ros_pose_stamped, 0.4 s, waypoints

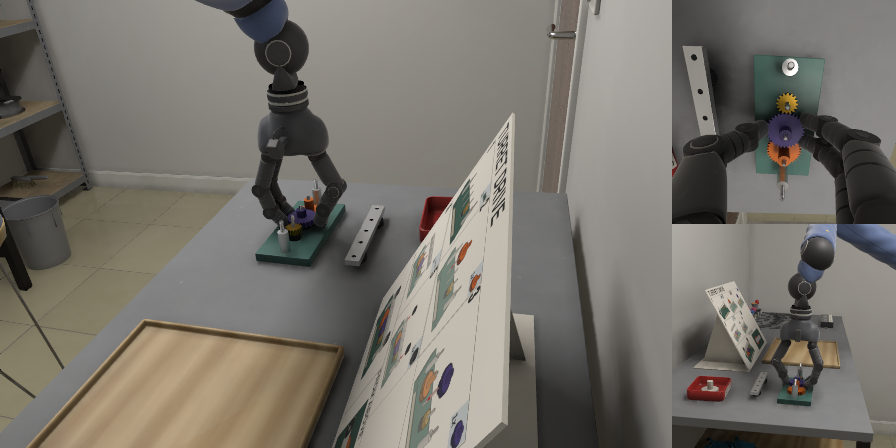R 737 11 861, 0 0 -100, -94 35 0, 38, tips 0 -31 176, 15 29 178, -15 30 178. Base. Camera 796 -805 1282, -1 88 -48, 100 -4 -8
pose: {position: {x: 0.7373, y: 0.0109, z: 0.8614}, orientation: {x: 0.569, y: -0.822, z: 0.002, w: 0.001}}
gripper: {position: 0.0383}
thumb: {thumb_x: 0.0000, thumb_y: -0.0312, thumb_z: 0.1764}
index: {index_x: 0.0152, index_y: 0.0293, index_z: 0.1780}
middle: {middle_x: -0.0152, middle_y: 0.0299, middle_z: 0.1778}
base: {forward: 0.0000, left: 0.0000, turn_left: 0.000}

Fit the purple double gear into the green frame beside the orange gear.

pose: {position: {x: 0.7375, y: 0.0119, z: 0.8601}, orientation: {x: 0.569, y: -0.822, z: 0.002, w: 0.000}}
gripper: {position: 0.0466}
thumb: {thumb_x: 0.0000, thumb_y: -0.0361, thumb_z: 0.1767}
index: {index_x: 0.0152, index_y: 0.0342, index_z: 0.1782}
middle: {middle_x: -0.0152, middle_y: 0.0345, middle_z: 0.1781}
